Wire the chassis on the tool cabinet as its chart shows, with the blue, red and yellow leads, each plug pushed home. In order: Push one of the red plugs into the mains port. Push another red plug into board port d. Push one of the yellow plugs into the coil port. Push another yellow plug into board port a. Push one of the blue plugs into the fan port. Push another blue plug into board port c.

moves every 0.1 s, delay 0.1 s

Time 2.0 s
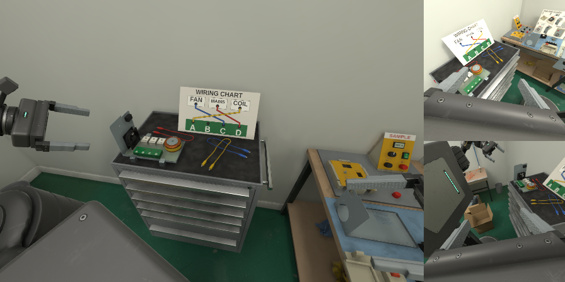C541 R555566280413542526527496596110e646577224 L417572343575549544535526410110e355572259 E533541

hold
R500497500 L500497500
R500490500e500491500 L500490500e500491500
R500482500e500482500 L500482500e500482500
R500476499e500477500 L500476500e500477500
R500475499e500476501 L500475499e500477501
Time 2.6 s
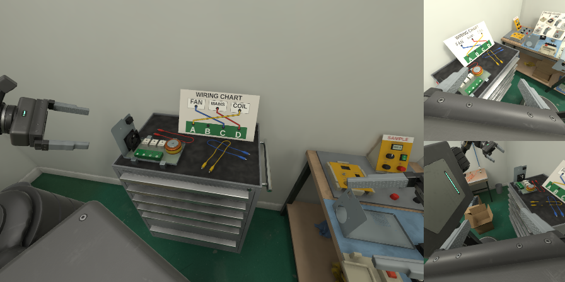C541 R555565280413542526527496596110e646577224 L417571343575549544536526410110e355571260 E533541

R500475500e500476501 L500475499e500477501
R500480500e500479499 L500480500e500479499
R500489500e500486498 L500488500e501485498
R500496500 L500496500e501494498
hold
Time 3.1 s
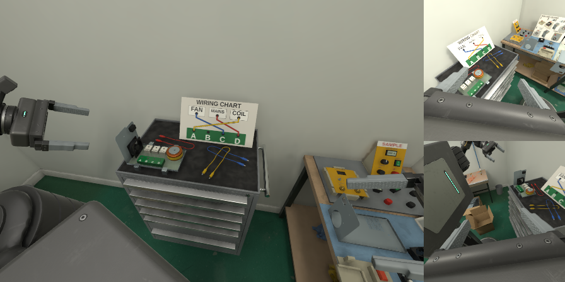C541 R555567280413543526527496596110e646578223 L417572343575549544535526410110e355572259 E533541

hold
hold
hold
B503500500
B512500498
B524500496
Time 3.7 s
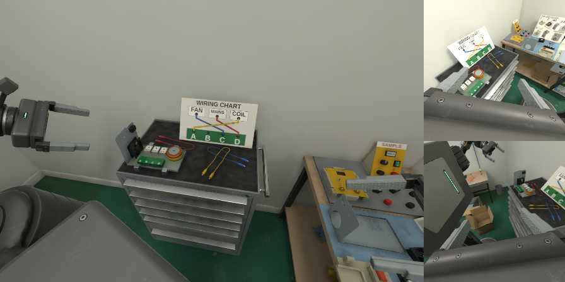C541 R555566280413543526527496596110e646578224 L417572343575549544536526410110e355572260 E533541

B537500493
B548500491
B556499490
B561499490
B561499491
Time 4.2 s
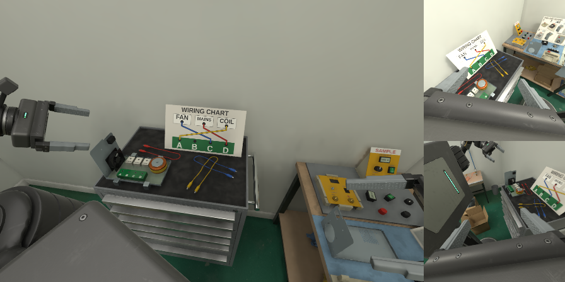C541 R555567280413542526527496596110e646577223 L417572343575549544535526410110e355572259 E533541

B557500492
B552500492
B542500492
B530500493
B517500497
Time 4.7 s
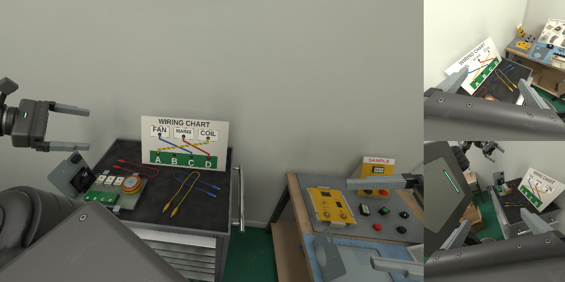C541 R555567280413542525527497596110e645577222 L416573343575550544535526410110e354572258 E533541

B506500502
B500500515
B499500532
B500500548
R499501504 L499501502 B500500558
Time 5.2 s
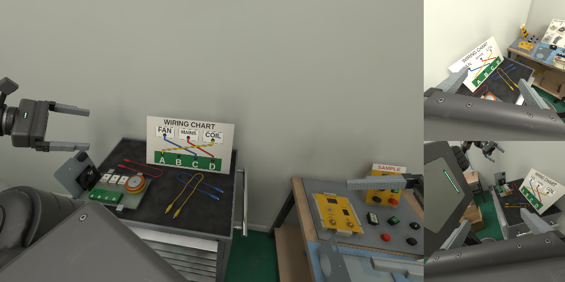C541 R555566280413542526527496596110e646578224 L417572343575549544536526410110e355572260 E533541

B500500565
B500500566
B500500563
B500500554
B500500541
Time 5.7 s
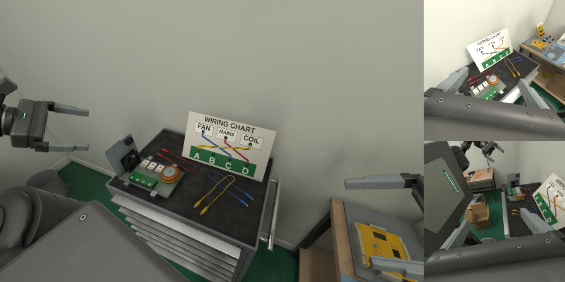C541 R555567280413543525527496596110e646578224 L416572343575549544536526410110e356572259 E533541

B500500525
R503500500 L503500501
R503500499 L503500501
hold
hold
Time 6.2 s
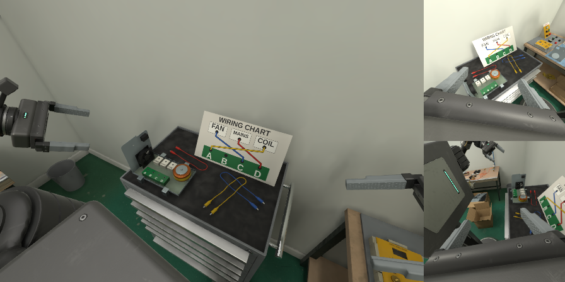C541 R555567280413542526527496596110e645578223 L417572343575549544535526410110e355572259 E533541

hold
hold
hold
hold
hold
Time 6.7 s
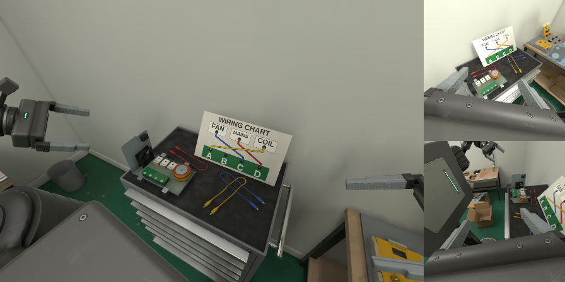C541 R555567280413542526527496596110e646578223 L417572343575549544535526410110e355572259 E533541

hold
hold
E506509
E517527
E525541
E523537
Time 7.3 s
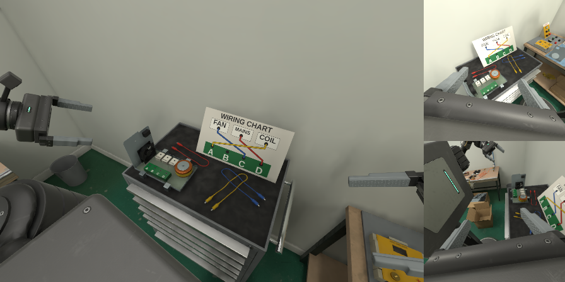C545 R557565279414542529530496595110e645576218 L421571347577549541532526409110e356571266 E535545

hold
hold
hold
hold
hold
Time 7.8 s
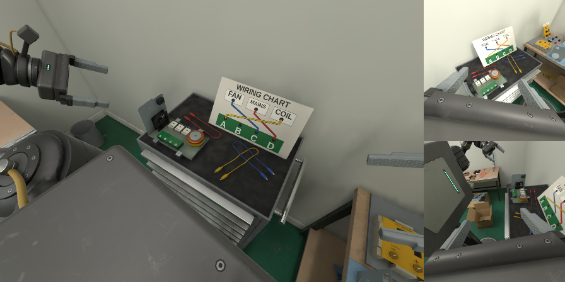C551 R561563276416542534536496593110e644574210 L429569353579549536526526407110e359569276 E539551

hold
L501501501
L506508508
L511518517501500502500
L518531527505502509500
L523541534510504518460
L524545537512506523460e505487548
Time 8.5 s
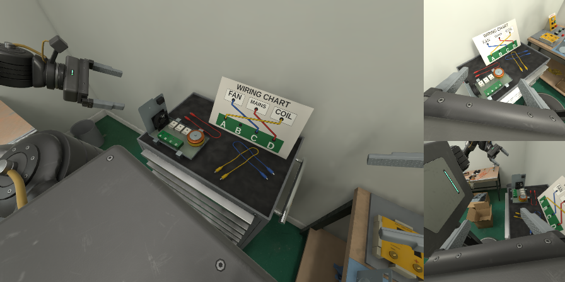C551 R561563276416543535536496593110e645574210 L436581364573557537519536409110e360568287 E539551

L523545538512508526460e509484555
L522544539512509528460
L522544540511510529460
L523543541509510528460
L523542542507509528471
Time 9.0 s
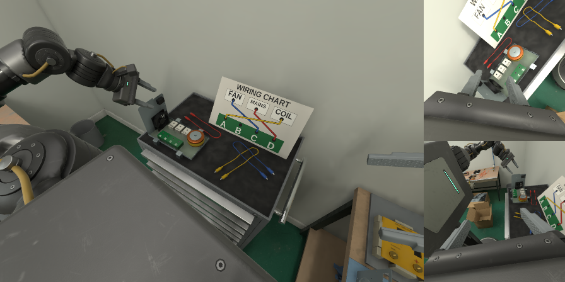C551 R561563276416543535537496593110e644574210 L448605385547579540481553418040e369557319 E539551

L523541542507509528500
L524541541507509528500
L524541539506508528500
Re500501500 L524540538505507529500e572497558
L524539537505507529500e579501552
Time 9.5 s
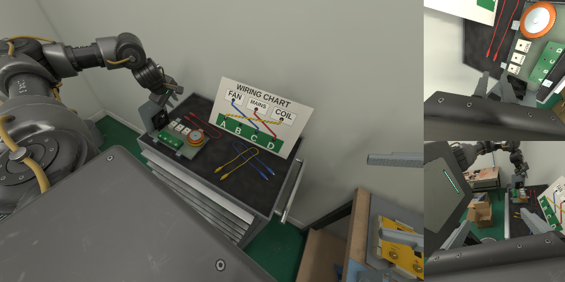C551 R561563276416543535537496593110e644574210 L461627406510589544443541429025e399551353 E539551

L523537536505507529500e583506543
L521536531505506529500e584512534
L520535528506506529500e588516524
L518535525506505528500e592520514
L516532522505504526500e585523505
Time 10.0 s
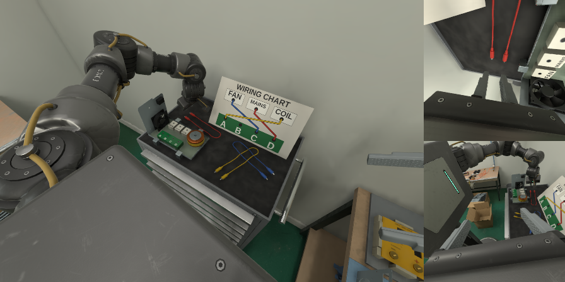C551 R561563276416543535537496593110e644574210 L472647423470580553422511439025e445558369 E539551

L511523514504503517500
L505515507502502508500
L500508502
L498503500501500501500
hold
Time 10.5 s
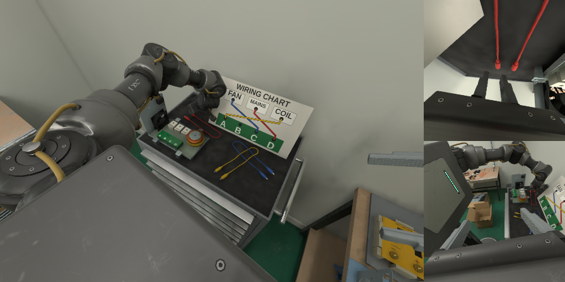C551 R561563276416542534536496593110e644574210 L474654427459572556419500441025e460564369 E539551

hold
hold
hold
L498506500
L496513501500501499500
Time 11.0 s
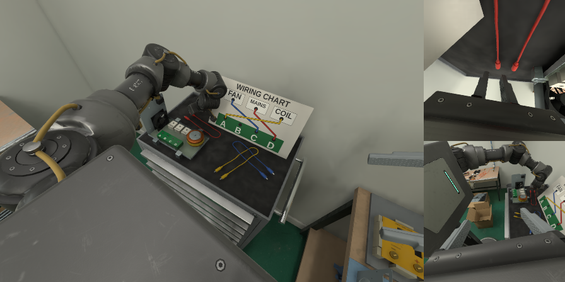C551 R561563276416542534536496593110e644574210 L474655427459572556419500441025e461565369 E539551

L496517501
L497516501
L499513500
L500508500
L500503500
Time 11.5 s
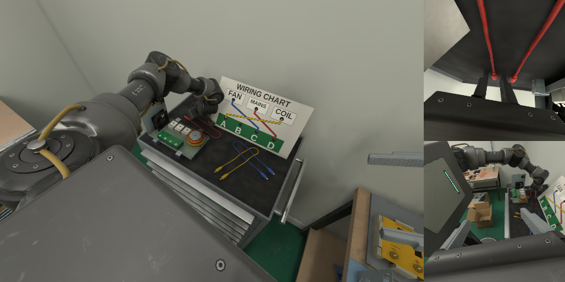C551 R561563276416542534536496593110e644574210 L473662428460572557418500442025e461569368 E539551

hold
L500502500499501500500
L500502500499501500475
hold
hold
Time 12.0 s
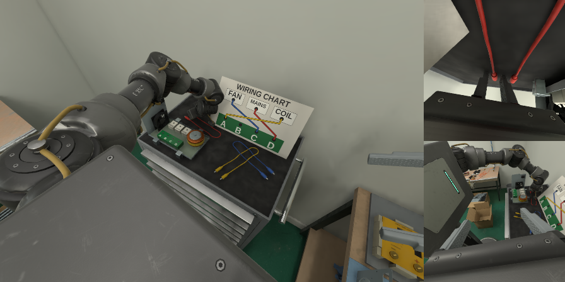C551 R561563276416542534536496593110e644574211 L473662428460572557418500443025e461570368 E539551

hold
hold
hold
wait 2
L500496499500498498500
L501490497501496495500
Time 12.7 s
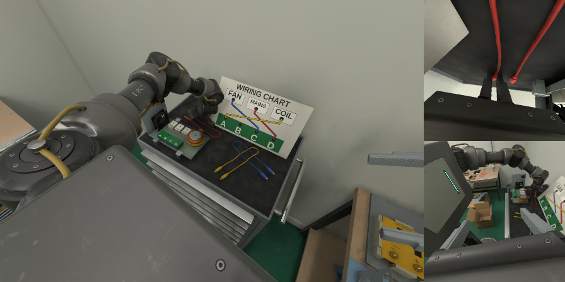C551 R561563276416542534536496593110e644574211 L473662428460572557418500443011e461570368 E539551

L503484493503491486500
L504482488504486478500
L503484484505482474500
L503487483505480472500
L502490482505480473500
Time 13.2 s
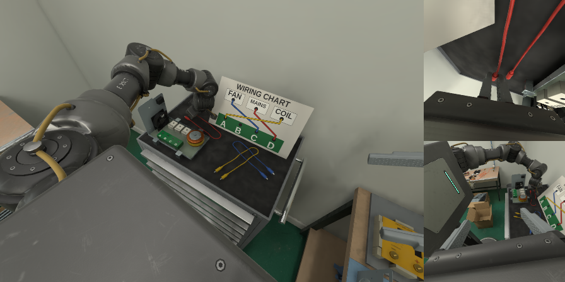C551 R561563276416542534536496593110e644574211 L475654422473580554439530427012e444563369 E539551

L501492482506479473500
L498493482506479474500
L495493481505478473500
L493493482505478474500
L491493483504477474500
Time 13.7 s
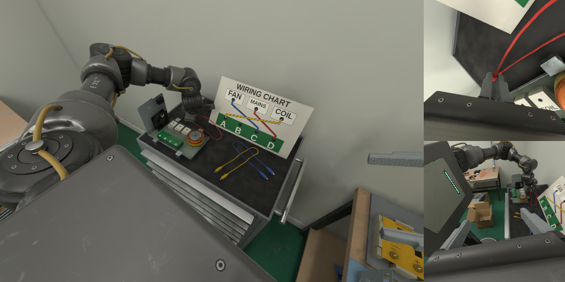C551 R561563276416542534536496593110e644574210 L474650412492582556493556417011e423562364 E539551

L489492485504477474500
L487493486503477474500
L486492487502477474500
L486491488502477474500
L486492489501478473500
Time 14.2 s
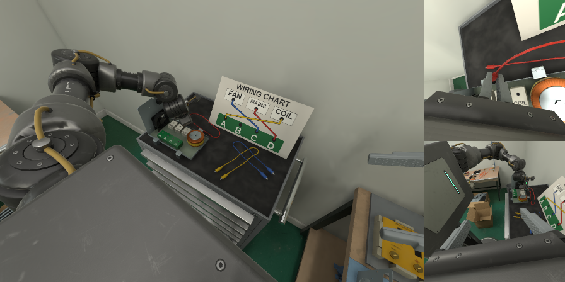C551 R561563276416542534536496593110e644574210 L468646405505580560548551429011e407562358 E539551

L487492490501478473500
L488493492500479473500
L490496493500481474500
L493499494500485477500
L495502496501489482500
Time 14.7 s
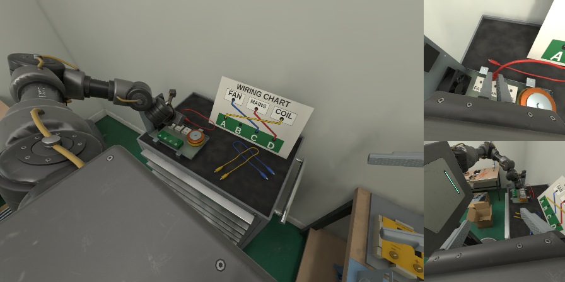C551 R561563276416542534536496593110e644574210 L461642400519572566591512461011e389560345 E539551

L497505498501494490500
L499505499500498496500
hold
hold
hold
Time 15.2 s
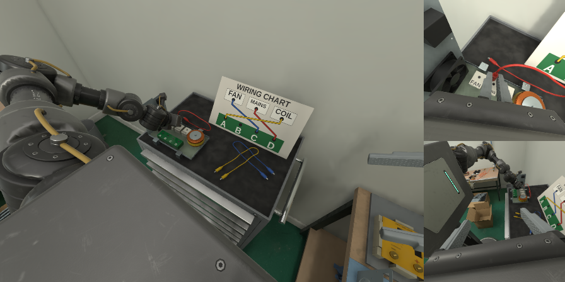C551 R561563276416542534536496593110e644574210 L460644399523569568595500468011e388560344 E539551

hold
L501503497501500500500
L502506495
L502507494501500499500
L502508495501500499500
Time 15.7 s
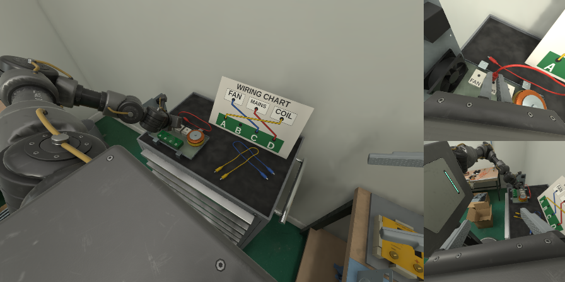C551 R561563276416542534536496593110e644574210 L461645398523569569595500468011e388561344 E539551

L501509496
L500510498
L500510500
L500512499
L500513500
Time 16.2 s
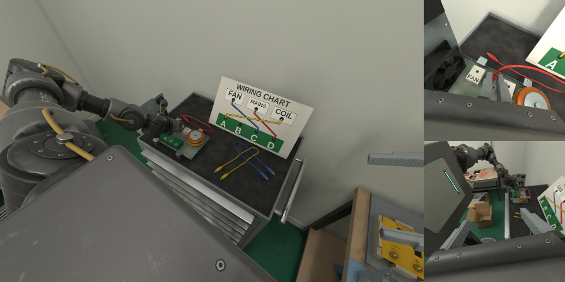C551 R561563276416542535536496593110e644574211 L461649397523567571595500469011e390564346 E539551

L500515500498501501500
hold
hold
hold
L500505499
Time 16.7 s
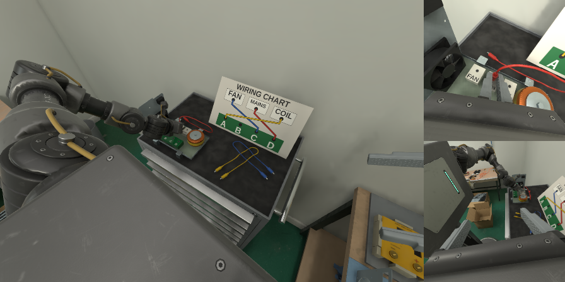C551 R561563276416542535536496593110e644574211 L461650398523566571595500469011e390564346 E539551

L500500500
L500499500
hold
hold
hold
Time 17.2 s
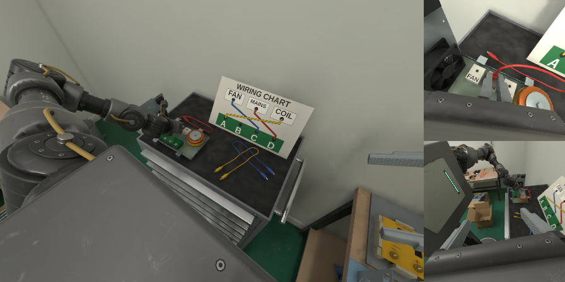C551 R561563276416542534536496593110e644574210 L461650397523568569595500468011e389563345 E539551

L500499499500500500510
hold
hold
hold
hold
hold
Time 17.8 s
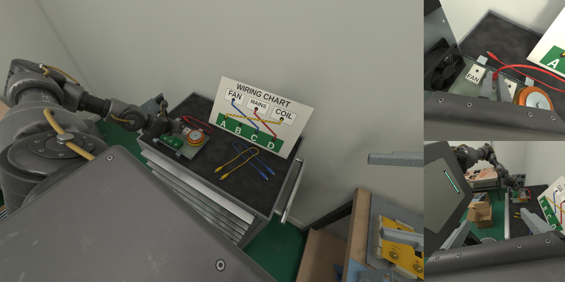C551 R561563276416542534536496593110e644574210 L461650397523568570595500468013e389563345 E539551

hold
hold
hold
hold
L499495496
L497488490
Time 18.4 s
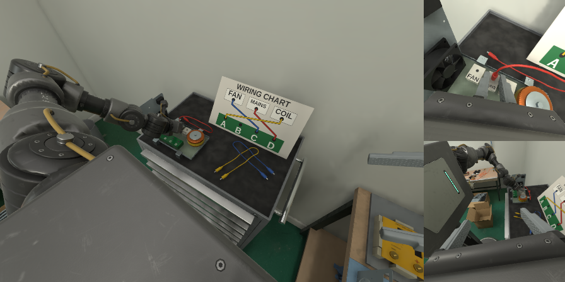C551 R561563276416542534536496593110e644574210 L461650396523568569595500468021e389563345 E539551

L494474483
L493462482501500501500
L496461503504498506500
L501467529506498512500
L511473545506506518500e526500523
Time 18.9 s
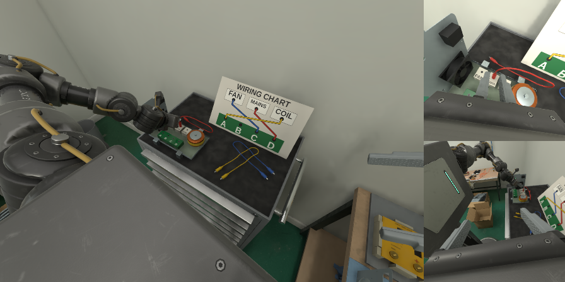C551 R561563276416542535536496593110e645574211 L459632396517566573595510470021e386557343 E539551

L519478547504516524500
L522483540501522527500
L519489528497524527500
L516494519495524526500
L512500513494524525500
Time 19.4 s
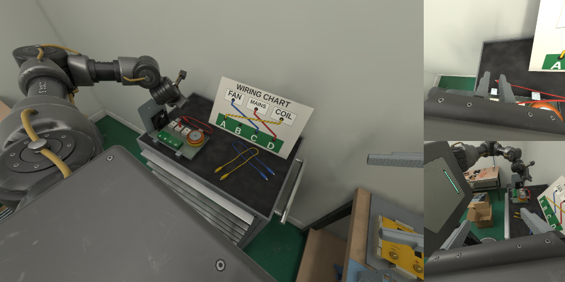C551 R561563276416542534536496593110e644574210 L469625414512573567562547438021e400557354 E539551

L509506509494523524500
L507511507493523525500
L504515505492523526500
L501517503492522525500
L499519501492521525500
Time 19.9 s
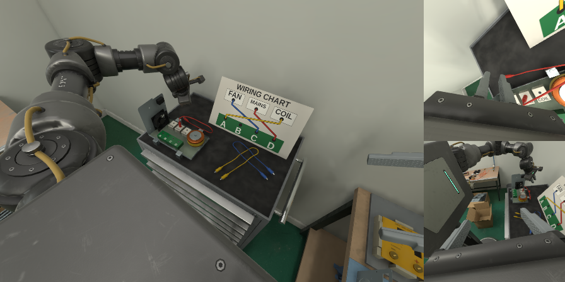C551 R561563276416542534537496593110e644574210 L472631417502585553506553415021e414556362 E539551

L497520500492521526500
L496521499493521526500e535502511
L495522499493520526500e535500511
L495522498493520526500e540497510
L494522498493520526500e543494509
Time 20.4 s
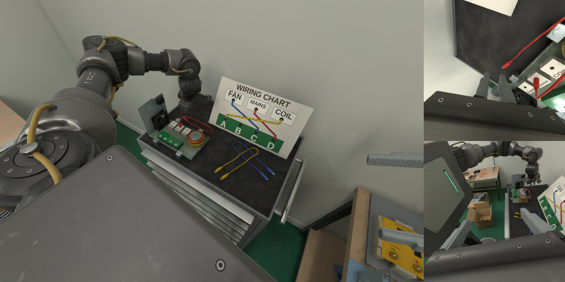C551 R561563276416543534536496593110e644574210 L469643417479587544451530418021e433557368 E539551

L493523499493519526500
L493524499494517524500
L494520499496512517500
L495514499498506509500
L497507499499502503500
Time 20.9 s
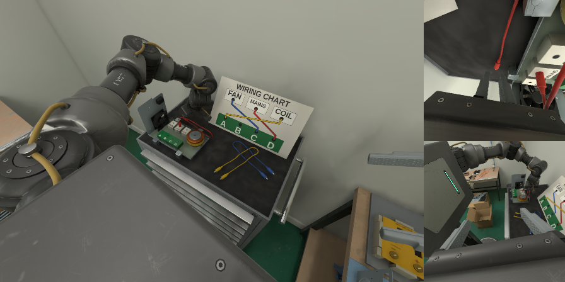C551 R560563276416542534536496593110e644574210 L466654417460580545426501433021e449560369 E539551

hold
L500499500500500500500
hold
hold
L499493502
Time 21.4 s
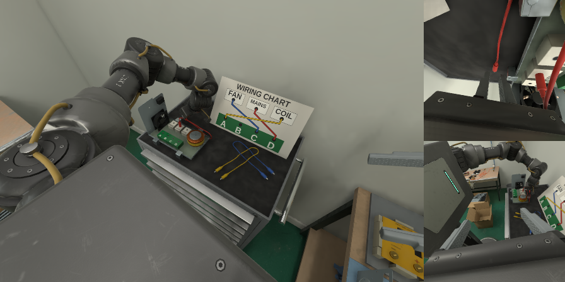C551 R561563276416542534536496593110e644574210 L466654417460580545426500433021e450561369 E539551

L498487503499500501500
L499492502496497504500e514495500
L500503499495495506500e529500500
L500507499497496505500
L500506500
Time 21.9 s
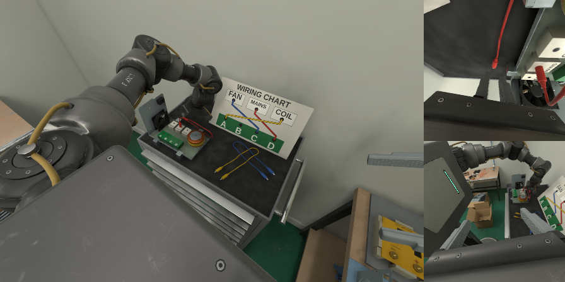C551 R561562276416542534536497593110e644573211 L465652418453579538429492430021e457559370 E539551

L500503500
hold
hold
hold
hold
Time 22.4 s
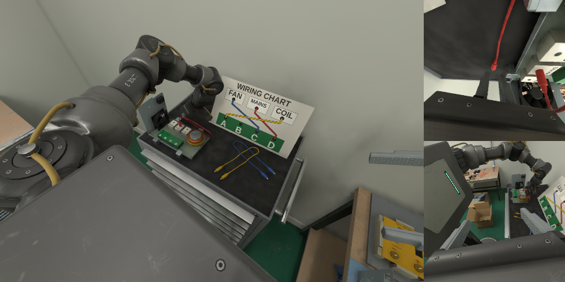C551 R561562276416543534536496593110e645573211 L466653417452579538429492430021e458560369 E539551

hold
hold
L499500500
L498501501
L498504501
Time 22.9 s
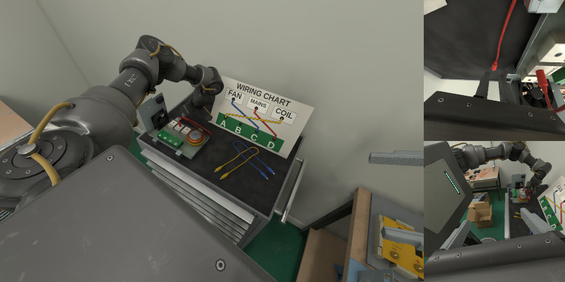C551 R561562276416542534536496593110e644573211 L465653418452579538429491430021e458560369 E539551

L498505501
L499505502
L498505502499500500500
L498505501
L498505501
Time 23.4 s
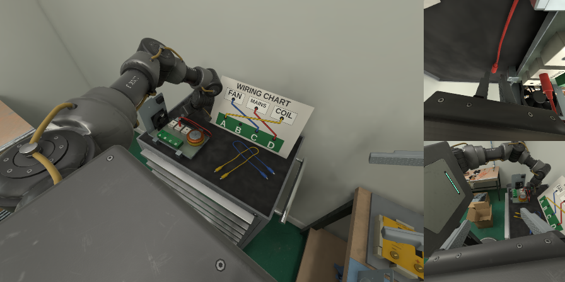C551 R561562276416542534536496593110e644573211 L464656418452580537429491430021e458562369 E539551

L499505501
L499505501
L499506501
L498506501
L498505501
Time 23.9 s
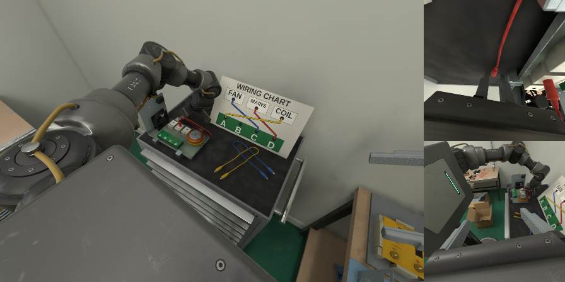C551 R561562276416542534536496593110e644573211 L463659419452580537429491430021e459564369 E539551

L499505500
L500506500
L500505500
hold
hold
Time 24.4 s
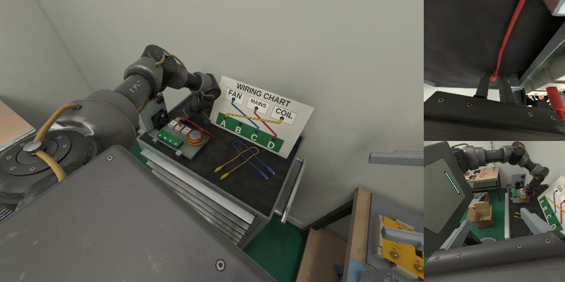C551 R561562276416542534536496593110e644573211 L463661419452579538429491430021e459565369 E539551

hold
L500501500500500500479
hold
hold
hold
hold
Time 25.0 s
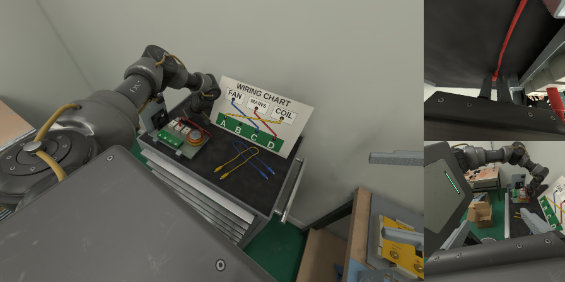C551 R561562276416542534536496593110e644573211 L463661419452579538430491430011e459566369 E539551

hold
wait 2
L501494501500500499500
L504485505501498497500
L513471515503493490500
L522460524506487483500
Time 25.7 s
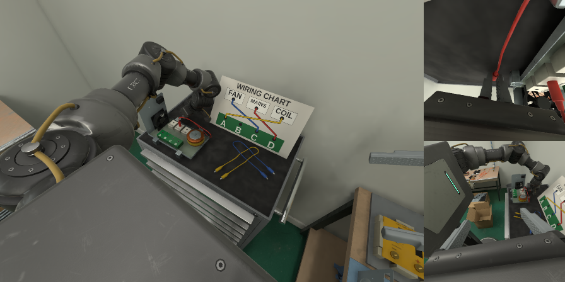C551 R561562276416542534536496593110e644573210 L466655422456582537432497427010e458561369 E539551

L528456527507482478500
L532457525506479475500
L532461515503478474500
L530466502501479475500
L523473486499480475500
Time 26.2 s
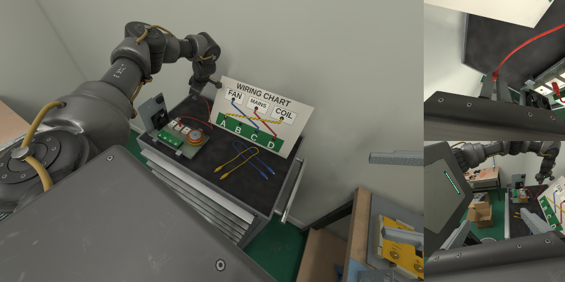C551 R561562276416542534536496593110e644573211 L480635432479592533465525409010e455552370 E539551

L516480471497481474500
L506488456495484474500
L497494446493487474500
L489501441492490475500
L483506440492492475500
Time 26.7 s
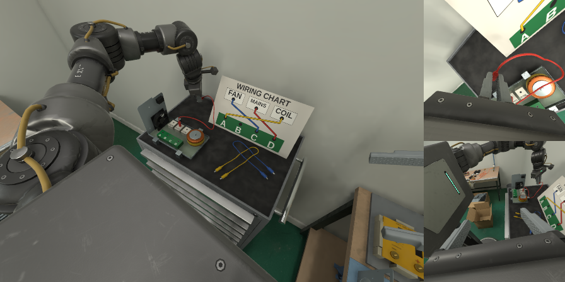C551 R561562276416542534536496593110e644573211 L485627409518595524509522403011e420551364 E539551

L478509442493494475500
L475511445494497474500
L473513450495499474500
L472515457496500473500
L473516467498502473500
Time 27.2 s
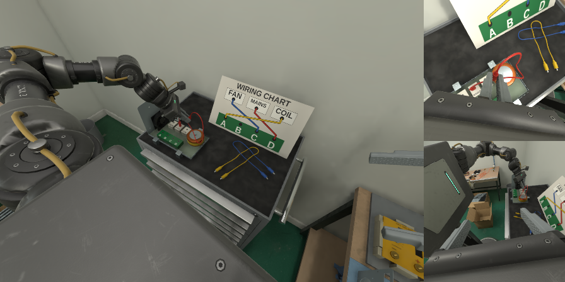C551 R561562276416542534536496593110e645573211 L472633382558579517522505403011e383554339 E539551

L474518477500502475500
L478520486501502482500
L484521493502501490500
L492517497
L497510499500500499500
